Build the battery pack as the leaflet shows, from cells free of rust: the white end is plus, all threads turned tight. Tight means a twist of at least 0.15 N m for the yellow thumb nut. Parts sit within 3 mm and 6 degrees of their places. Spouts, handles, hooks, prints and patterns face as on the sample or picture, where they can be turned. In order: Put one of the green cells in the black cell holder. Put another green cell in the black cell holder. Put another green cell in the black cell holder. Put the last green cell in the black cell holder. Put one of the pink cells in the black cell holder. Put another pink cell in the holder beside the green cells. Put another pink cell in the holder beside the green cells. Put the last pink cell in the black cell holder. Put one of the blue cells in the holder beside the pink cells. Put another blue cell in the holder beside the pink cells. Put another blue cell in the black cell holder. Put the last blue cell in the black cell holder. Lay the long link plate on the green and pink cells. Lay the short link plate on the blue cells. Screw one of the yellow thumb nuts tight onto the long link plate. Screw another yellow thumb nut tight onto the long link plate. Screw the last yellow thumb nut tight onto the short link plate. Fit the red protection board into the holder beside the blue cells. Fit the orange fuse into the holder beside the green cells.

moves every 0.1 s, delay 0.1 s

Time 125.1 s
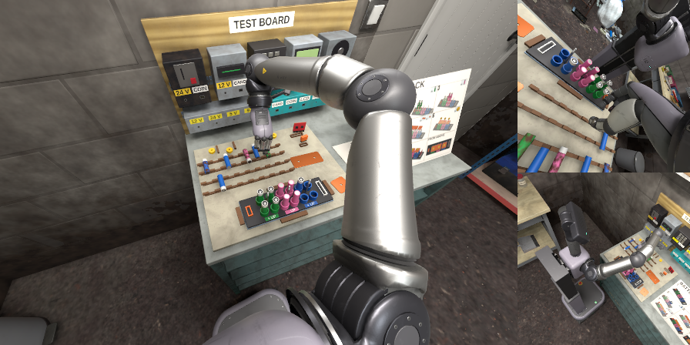C552 R503602349494600508503508400012t513522604i513557605m506537562r492534555e543543311 E475552

R500498498495571505500e566528489
R499498501495568505500
R496502511497555504500
R492508524498540502500e512513500
R487518541499528501500e488517513
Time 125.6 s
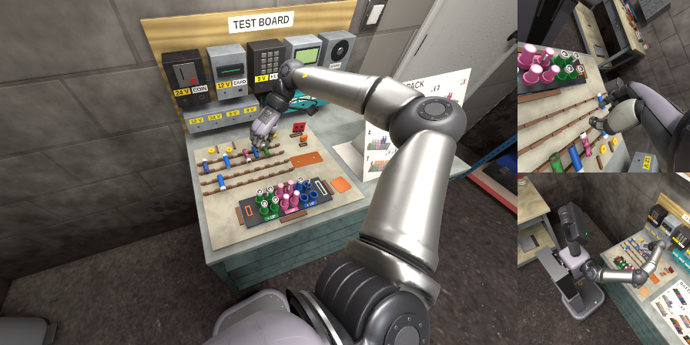C552 R502603350495600507426501433012t513522604i513557605m506537562r492534555e564552308 E475552

R484528554499521500500e471526523
R482535561500519500500t500501501e461535527
R482539561500518500500e454540527
R484538552501518500500e460539521
R488533540501517500500
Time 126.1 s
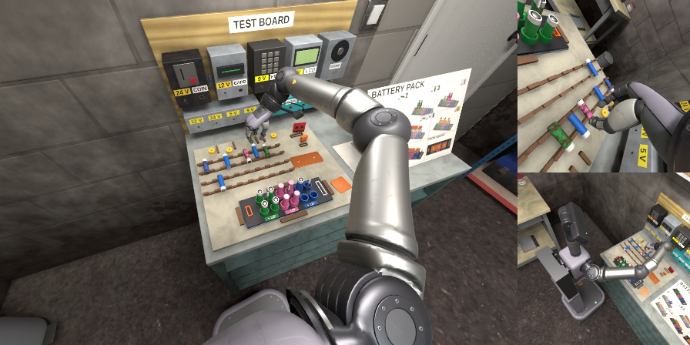C552 R497614371497600507409500458012t513523605i513557605m506537562r492534555e555561315 E475552

R492522524501512500500
hold
hold
R499500500
hold
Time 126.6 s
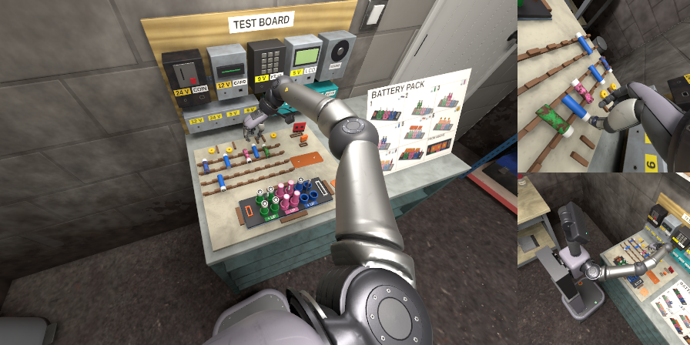C552 R495621379498600508405500470011t513523605i513557605m506537562r492534555e546569319 E475552

hold
R499507499
R499514499500501500500
R499521499
R500523499500501501500
R500521499
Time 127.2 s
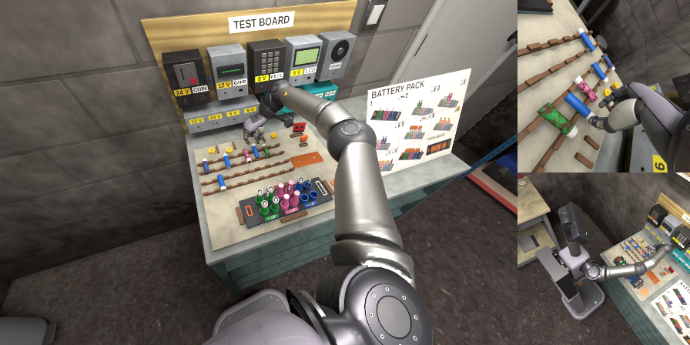C552 R495625380498600508404500470011t513523605i513557605m506537562r492534555e546571319 E475552

R500517499
hold
R499505499
hold
Rt500505500i500498501
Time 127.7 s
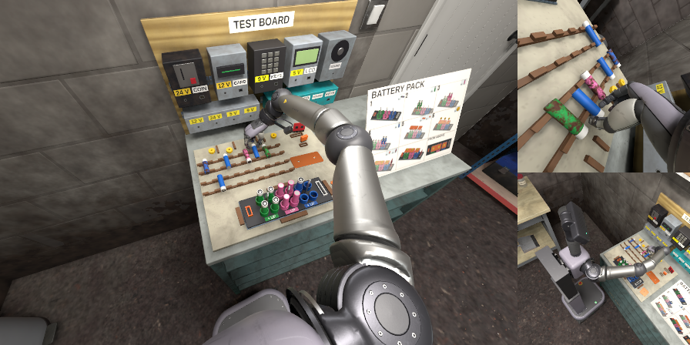C552 R495631380497600508404499471011t513523605i513557605m506537562r492534555e546574319 E475552

Rt500506500
Rt500506499i500496500
Rt500501500i501494500
Ri500495500
Rt500506498i500495498
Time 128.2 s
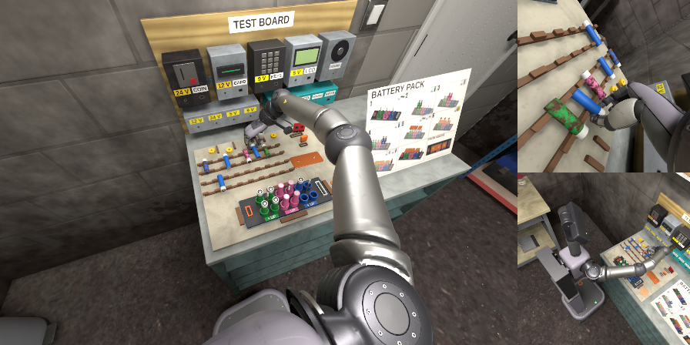C552 R495631380497600508404499471006t513527605i513554606m506537562r492534555e546574319 E475552

Rt501508498i501495498m500500497r500500498
Rt501510497i501494498
Rt501508498i501493498r500500497
R500496498m500500497
R500493498r500500498
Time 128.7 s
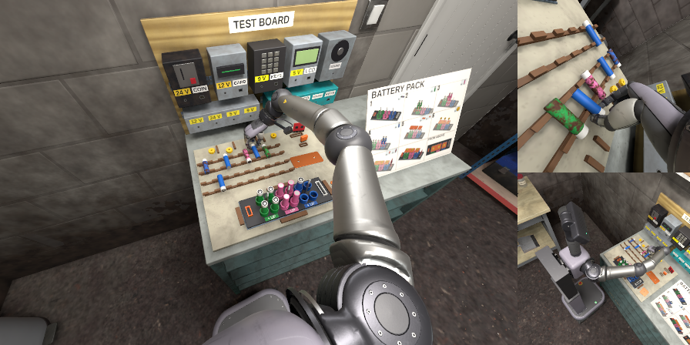C552 R495631380497600508404499471005t513528605i513553606m506537559r492534552e546574319 E475552

R500490498
R500487499
R499474499r500501499
R499461499
R499464499
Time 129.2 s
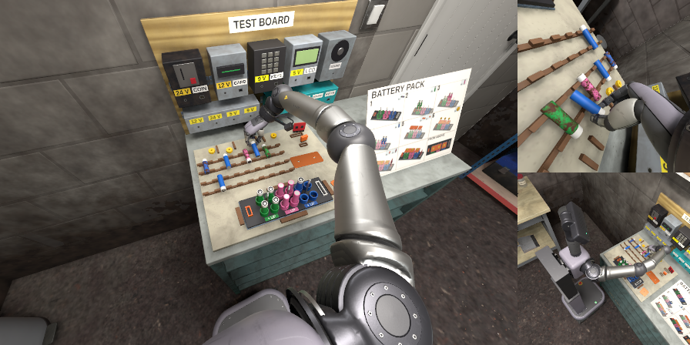C552 R495626379497600508404499471005t513528605i513553606m506537557r492534551e546572319 E475552

R500476498
hold
hold
hold
hold
R499502500499499499500
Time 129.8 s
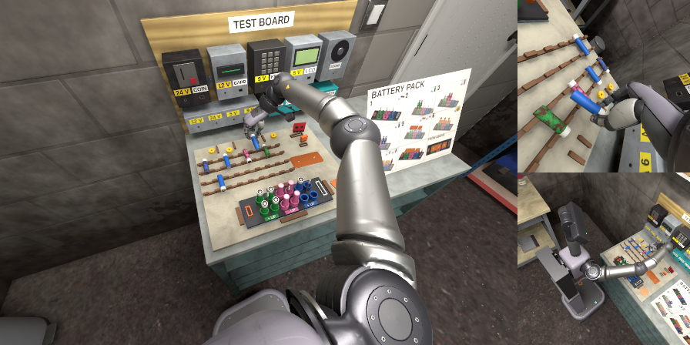C552 R495619380497600508404499471005t513528605i513553606m506537557r492535550e547568318 E475552

R498507502498498499500
R497512503498497498500
R497516502498497498500
R498522500
R500524499500499500500e497517502
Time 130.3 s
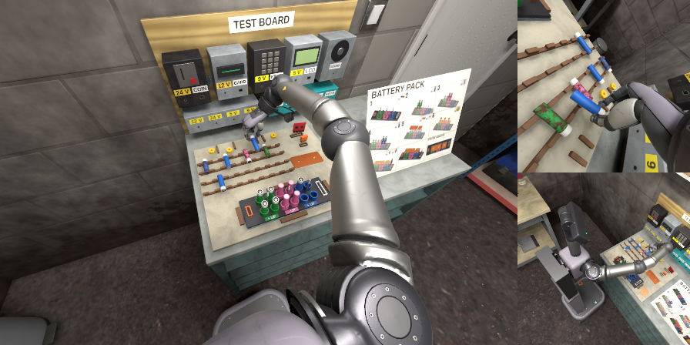C552 R494622380498600506405500468005t513528605i513553606m506537557r492535550e542571319 E475552

R501519496506500502500e520511499
R503510493512500504500e540503493
R503501491515500505500e547498490
R503495488514500505500e543495489
R503489486510500504500
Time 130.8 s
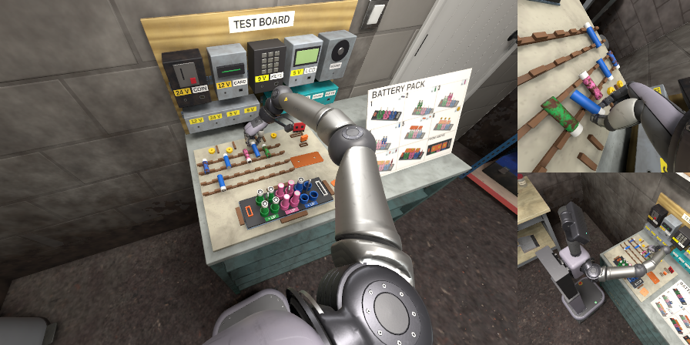C552 R495628380496599514405501467005t513528605i513553606m506537557r492535550e550574318 E475552

R504484483
R506483478
R508484475
R510488472
R510490472
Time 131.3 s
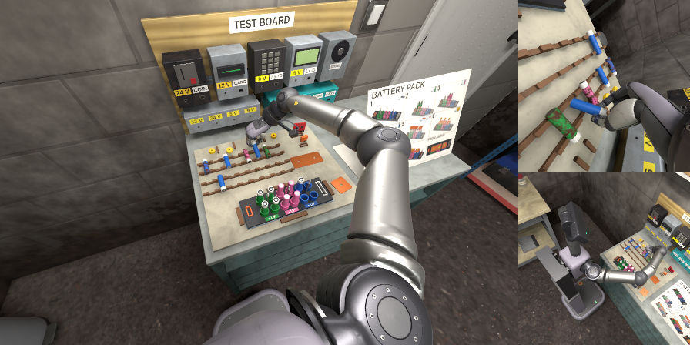C552 R496623374492597523405500468004t511528604i513554606m506537557r492535550e562571314 E475552

R509478476
R506465482
R503465489
R501475493
hold
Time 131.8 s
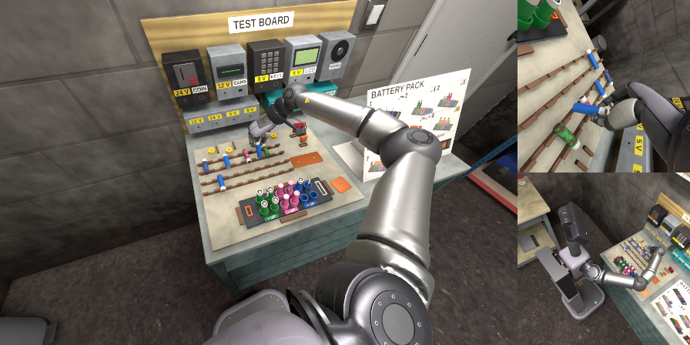C552 R499614366492597523405500468005t513528605i513554606m506537557r492535550e569567309 E475552

hold
hold
R499499499
R500498498500499500500
R507492490502498502500
R515485480504496503500
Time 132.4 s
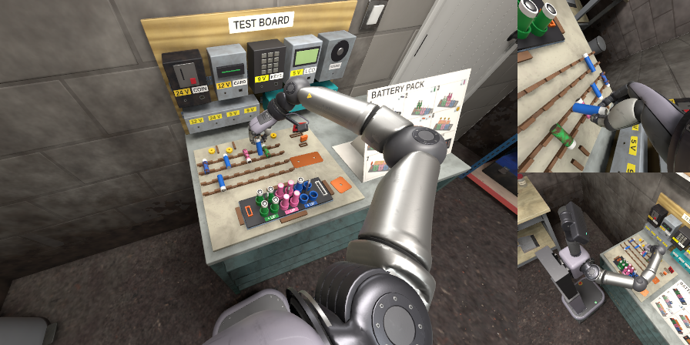C552 R499612365492597523406500467005t513528605i513554606m506537557r492535550e570566309 E475552

R527476466506494505500
R535471456507493506500
R540469448507493506500
R543471445507492506500
R545475443507492506500
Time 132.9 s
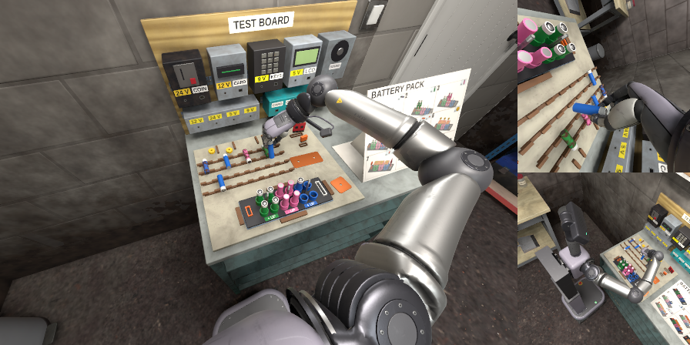C552 R510603352484594530408497460005t513528605i513554606m506537557r492535550e583569298 E475552

R546481442507492506500
R546492441507493506500
R545504442507493506500
R540524449507493506500
R532541458507492505500
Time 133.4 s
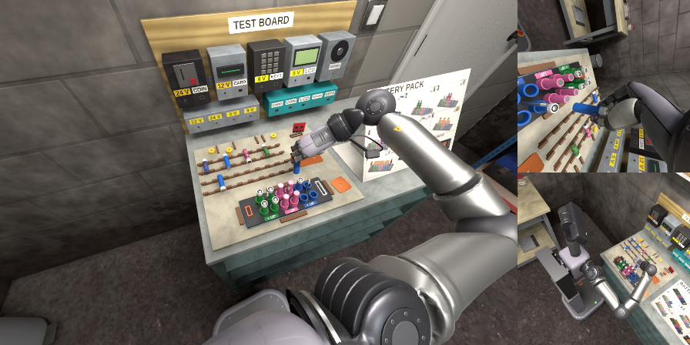C552 R529599329472588537413494450005t513528605i513554606m506537557r492535550e599587270 E475552

R521548472507492505500e505530447
R512544483507492505500
R505530492
hold
R500507499501499501500
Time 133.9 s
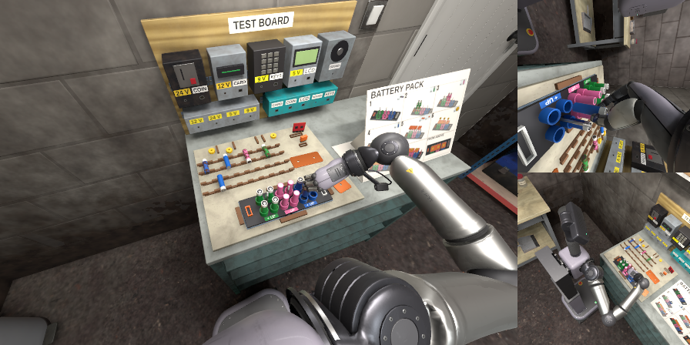C552 R535613322464583542418493443005t513528605i513554606m506537557r492535550e600595256 E475552

hold
hold
hold
R499503500502500501500
R499507500503500501500
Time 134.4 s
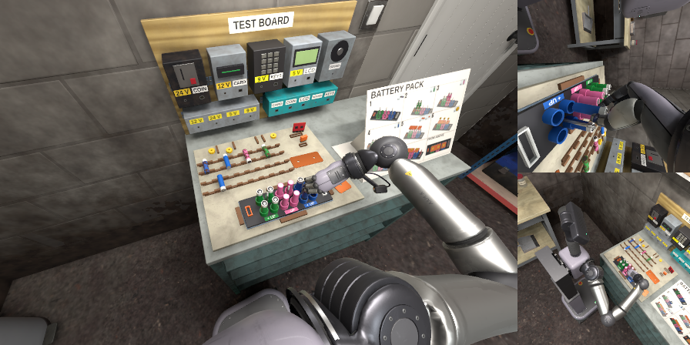C552 R535614322463583542419493442005t513528605i513554606m506537557r492535550e600596255 E475552

R499515500503500501500
R499521499502500501500
R499519499
hold
hold
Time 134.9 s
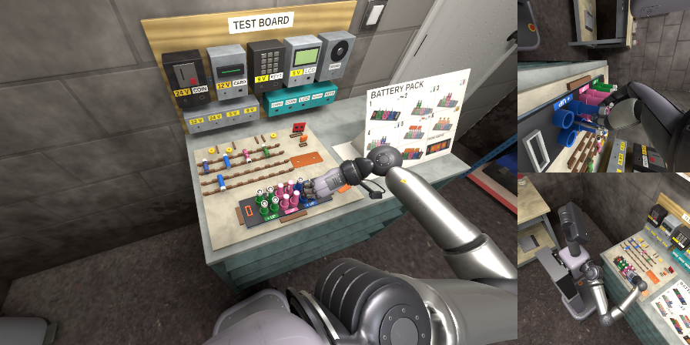C552 R535621322462581544419493442005t513528605i513554606m506537557r492535550e600597253 E475552

hold
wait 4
R499499501
hold
hold
hold
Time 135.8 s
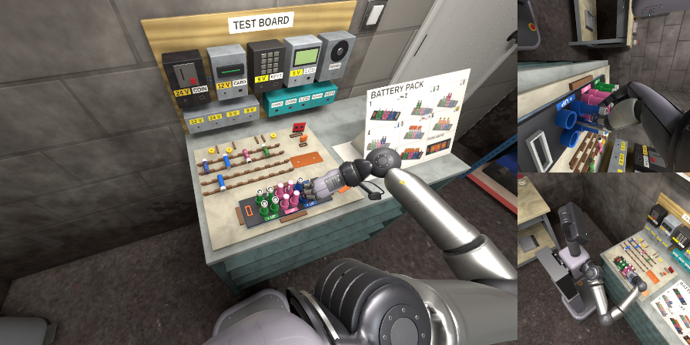C552 R535621322462581544419493442005t513528605i513554606m506537557r492535550e600597253 E475552

hold
R499500500t500504499i500496499
Rt499500500i500499500
Rt500498500i500502500
R499500500t500497500i500503500
Rt500497500i500503500
Rt500496500m500500501r500500501
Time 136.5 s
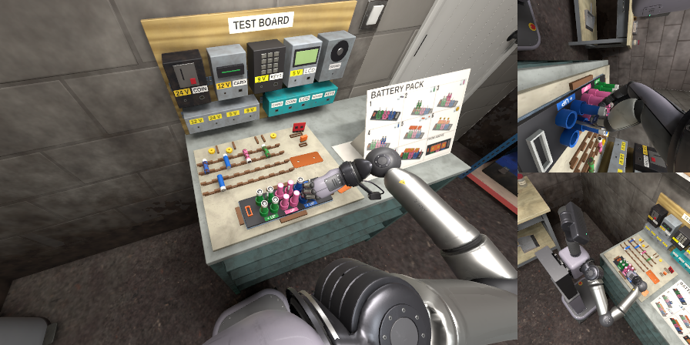C552 R535621322462581544419493442009t512525605i513556606m506537557r492535550e600597253 E475552

Rt500498500i500499500m500500502r500499503
Rr500499504
Rm500500502
R499499500r500500502
R499492500m500500502
R499479500
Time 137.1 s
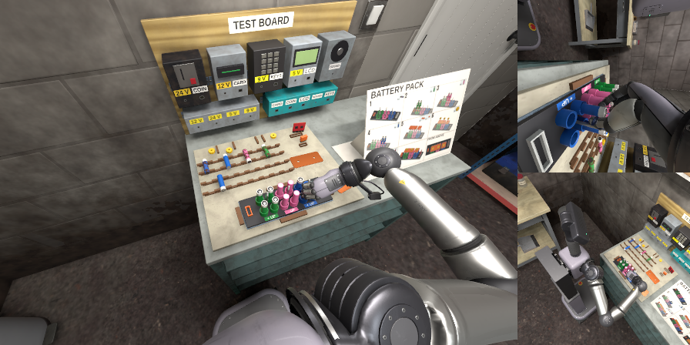C552 R535621322462581544419493442011t512523605i513556606m506537560r492534555e600597253 E475552

R492465501499501499500t500504499i500496499m499500502
R481454502498503497500t501507498i501493498m499500500r500500498
R465456504496505495500t500503499i500497499m500500501r500500501
R449466506494507494500t500503499i500497499m500500499r500500499
R436481508494507494500m500500498r500500498
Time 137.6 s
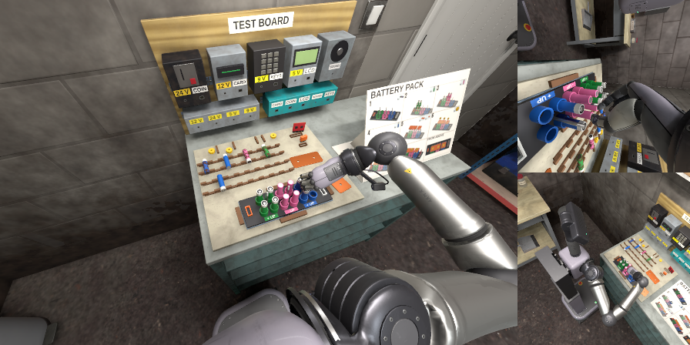C552 R531609322465583544417494444004t513528604i513551604m505537561r492534554e600594259 E475552

R430494508493507495500m500500497
R427504508494507495500m500500497r500500498
R428511508493508495500r500501498
R428517508494508495500t500501500m500500498
R429521508493508495500
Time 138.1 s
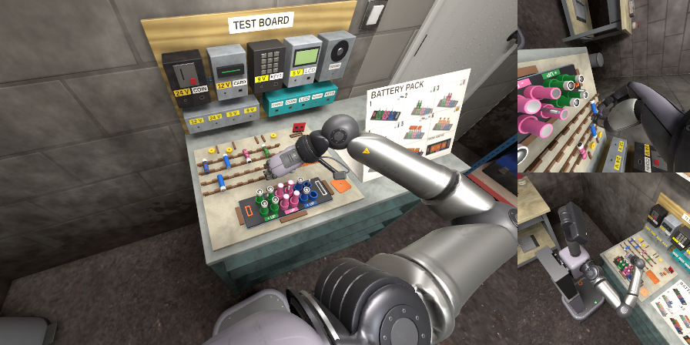C552 R506606326476589539412497453002t513529603i513549604m505537558r492534552e596580281 E475552

R431526508493507495500r500500499
R433529507493507495500
R441532506493507495500e447482546
R453531505493507496500t500498501i500503501m500500506r500499505e452490536
R468526503494506497500t500501500i500500501m500500504r500499503
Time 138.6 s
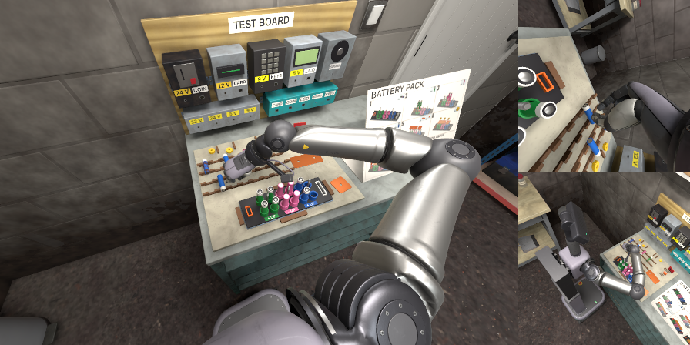C552 R481615329486594532408499462001t513530603i513549604m505537557r492535550e578566303 E475552

Ri500499500m500500501r500500501
R492508500499502499500t500498501i500501501m500500502r500500502
Rm500500502
Rt500497501
hold
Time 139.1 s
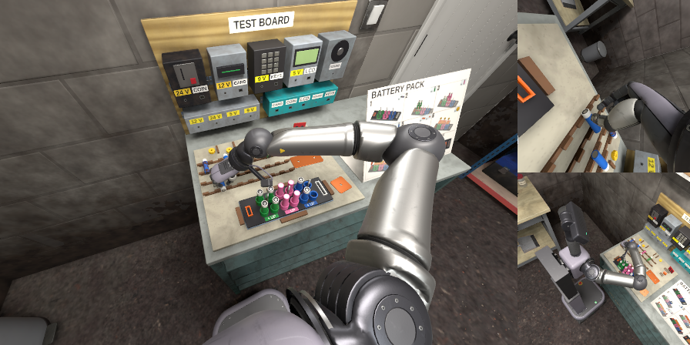C552 R473622329490596527406500467004t513528604i513552605m505536562r492534555e569565309 E475552

hold
R501515499
R501528500
R500529503
R498519507
R496508508
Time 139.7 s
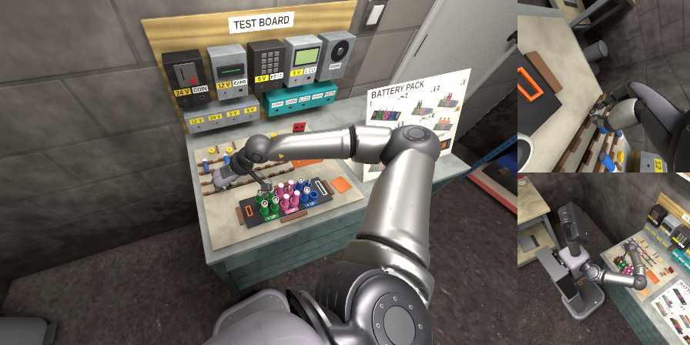C552 R473629330490596528406500467005t513527604i513552606m505537562r492534555e568567310 E475552

R496503507
R493501503
R491500501t500496500i499503500
R489499505
R490500511
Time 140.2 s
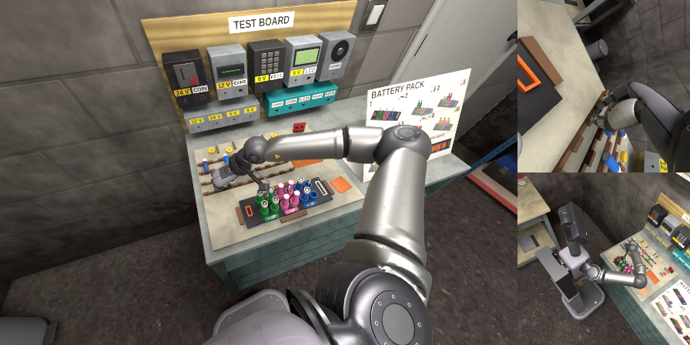C552 R472630332490596528406500467006t513526604i513553606m505537562r492534555e566568312 E475552

R492503512i500503500
R495506509
Ri500501500
R499503501
hold
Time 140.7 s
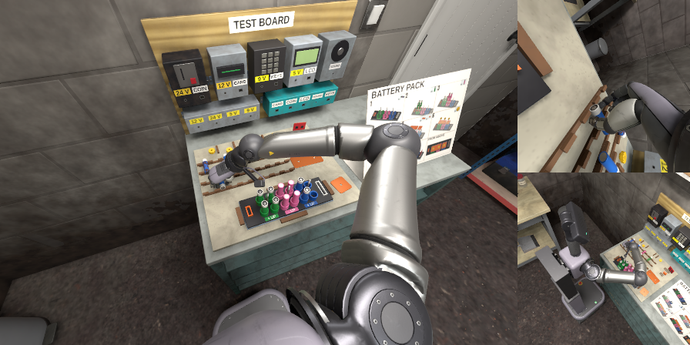C552 R469632336490596528406500467011t513523604i513556606m505537562r492534555e562568313 E475552

Rt500504500i500495500
Rt500505500i500494500
Rt500505500i500494500
Rt500501499i500497499
Rt501505499i501494498m500500498r500500498
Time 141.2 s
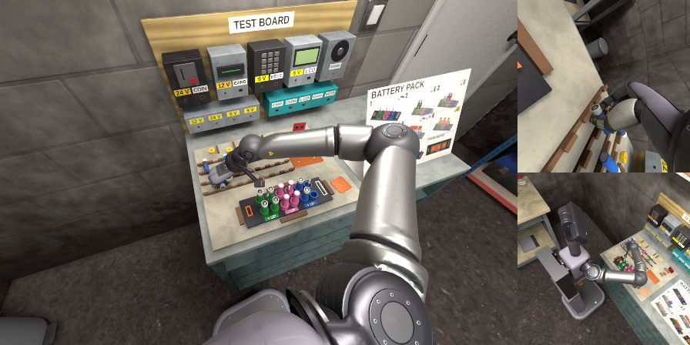C552 R469632336490596528406500467007t512525605i513552606m505537562r492534555e562568313 E475552

Rt501505498m500500497
R499499499499501499500t501507498i501494498r500500497
R499494500492501497500m500500497
R499489500485501494500
R502488491480500493500t500505499m500500498r500501498
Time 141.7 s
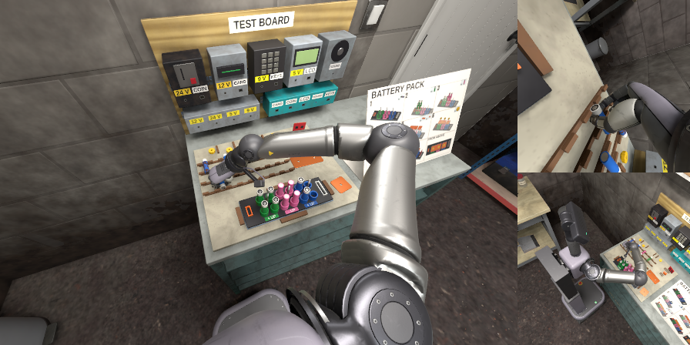C552 R469632336491596526405500468006t513526604i513552605m505537559r492534552e562568314 E475552

R506491481479500493500
R506494483479500493500
R503495492480500493500
R499496502482500494500
R496496507485500495500
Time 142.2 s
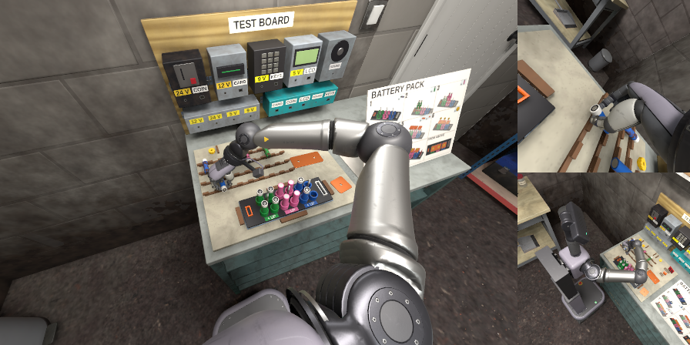C552 R471629331500600500405500468006t512525604i513551605m506537557r492535551e559568315 E475552

R494491510
R494486512
R493483516
R492484520
R492488522
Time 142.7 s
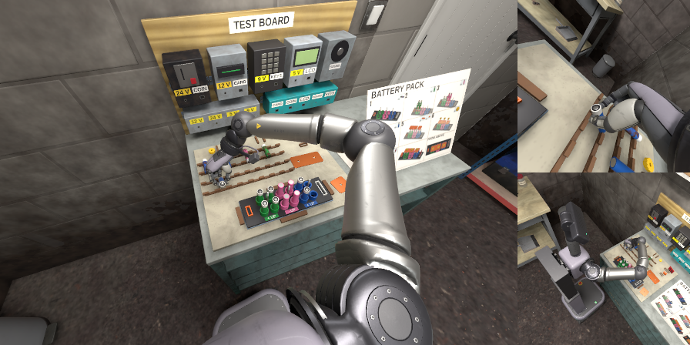C552 R470625335505599487405500468006t513525604i513551605m506537557r492535550e553569317 E475552

R492488522
R494476514
R497462505
R499463498
hold
